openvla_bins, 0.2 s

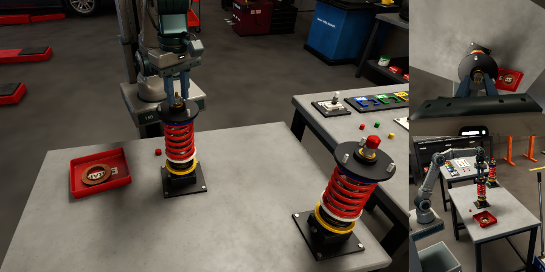R -66 -99 640, 0 79 62, -77 39 -50, 31. Base. Camera 618, 0 -79 -62

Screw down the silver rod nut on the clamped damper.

128 128 128 130 92 101 72 128 128 128
